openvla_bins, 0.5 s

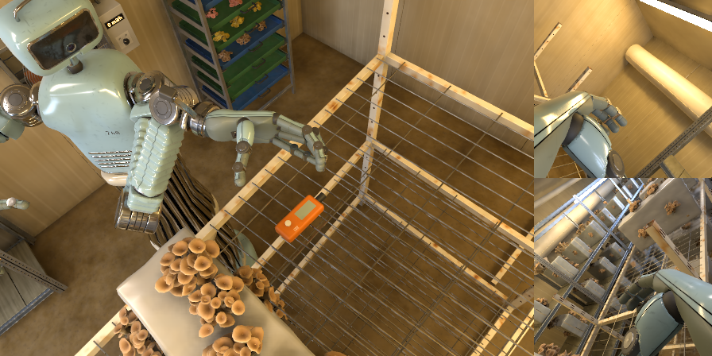R -503 113 766, 95 28 -14, -31 92 -25, 108, tips 16 23 126, 25 155 127, 7 155 127, -11 156 122, -28 156 103. L 21 -16 642, 20 88 -42, -97 23 1, 108, tips 16 -23 126, 25 -155 127, 7 -155 127, -11 -156 122, -28 -156 103. Camera 1062, -13 -53 -84

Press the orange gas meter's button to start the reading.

128 128 128 128 128 128 255 128 128 128 128 128 128 128 128 128 128 128 128 128 128 128 131 129 158 153 152 136 223 128 119 128 128 136 128 128 135 128 128 135 128 128 134 130
